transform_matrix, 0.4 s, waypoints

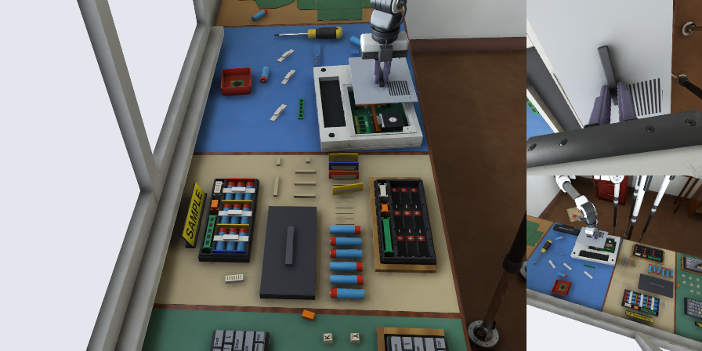R 571 215 840, 1 0 -100, -72 -70 0, 12. Base. Camera -135 1232 1679, 56 -46 -69, -69 -72 -8
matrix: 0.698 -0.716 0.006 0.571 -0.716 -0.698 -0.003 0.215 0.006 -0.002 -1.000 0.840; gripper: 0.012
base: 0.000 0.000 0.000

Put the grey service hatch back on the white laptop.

matrix: 0.706 -0.708 0.001 0.525 -0.708 -0.706 0.001 0.287 0.000 -0.002 -1.000 0.828; gripper: 0.000
